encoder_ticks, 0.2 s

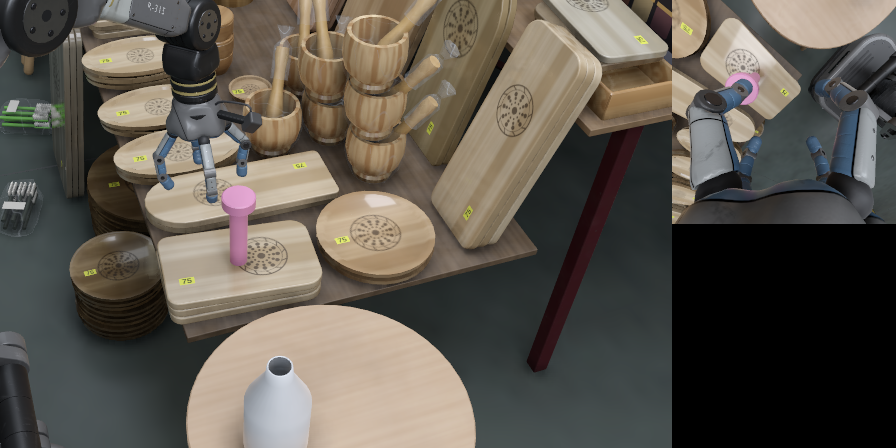R joints -33 67 58 -10 58 -136, 452 243 266, 3 -16 -99, -100 9 -5, 87, tips 0 -51 123, 50 0 123, 0 50 123, -50 0 123. Torso joints 127. Camera 212 -669 1081, 32 65 -69, 92 -37 8
1669,2814,2710,1931,2711,503,87,0,-51,123,50,0,123,0,50,123,-50,0,123,127

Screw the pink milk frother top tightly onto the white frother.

1706,2846,2667,2019,2611,515,88,0,-51,123,52,0,123,0,51,123,-51,0,122,127
